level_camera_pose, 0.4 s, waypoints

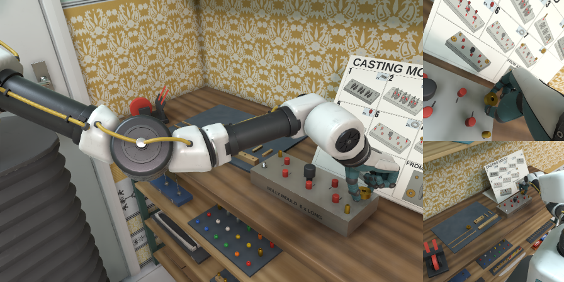R 270 461 560, 4 100 3, 89 -5 46, 13, tips 14 29 125, 16 68 125, 6 45 73, -10 40 65, -21 39 59. Base. Camera 522, -5 48 87, 99 10 0
R567615390504600503589495546013t500500500i500500500m500500500r500500500l500500500 B500500500

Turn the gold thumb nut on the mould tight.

R567615390505600503589495546020t500495500i500505500 B501500500
